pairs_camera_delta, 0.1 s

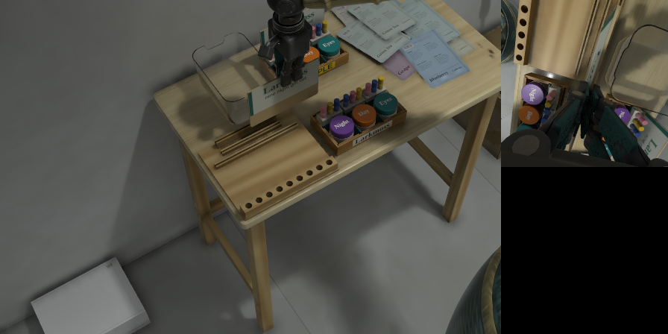R 85 -202 1564, 6 58 81, -51 -68 52, 2. Camera 1324, -6 -58 -81

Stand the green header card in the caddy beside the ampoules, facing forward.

position x=+51 y=-14 z=+3 rotation rx=-0.3 ry=+0.3 rz=-0.2 grip=-2
